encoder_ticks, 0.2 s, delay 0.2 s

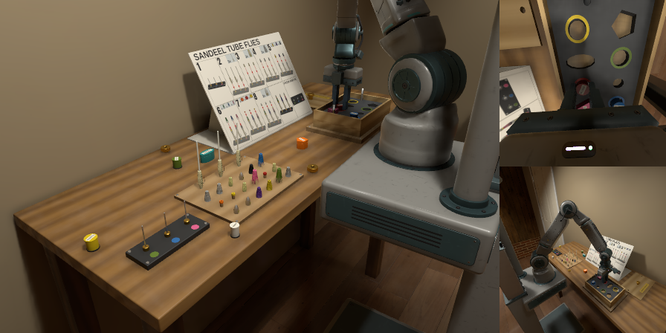R joints 23 34 -27 117 27 35 23, 377 -316 66, 0 0 -100, -100 2 0, 23. Torso joints 561. Base. Camera -131 836 480, 54 -71 -46, -80 -60 -3
2307,2437,1738,3376,2352,2445,2311,23,561,0,0,2048

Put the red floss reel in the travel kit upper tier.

2308,2440,1739,3376,2354,2442,2310,33,561,0,0,2048
